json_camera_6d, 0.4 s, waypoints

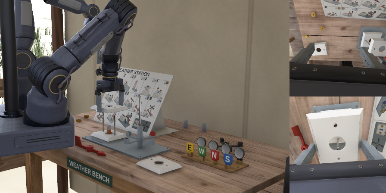R -146 47 1818, 0 98 18, 74 -13 67, 107. L -249 -172 2015, 0 98 19, 63 15 -76, 110. Base. Camera 533, 0 -98 -19
{"right": {"position": [-0.146, 0.047, 1.818], "rotation": [-0.678, -0.135, 0.723, 0.735, -0.125, 0.666], "gripper": 0.107}, "left": {"position": [-0.249, -0.172, 2.015], "rotation": [0.774, -0.119, 0.622, 0.634, 0.150, -0.759], "gripper": 0.110}, "base": [0.000, 0.000, 0.000]}

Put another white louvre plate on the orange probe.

{"right": {"position": [-0.147, 0.098, 1.827], "rotation": [-0.678, -0.138, 0.722, 0.735, -0.126, 0.666], "gripper": 0.097}, "left": {"position": [-0.249, -0.172, 2.015], "rotation": [0.774, -0.118, 0.623, 0.634, 0.151, -0.759], "gripper": 0.110}, "base": [0.000, 0.000, 0.000]}
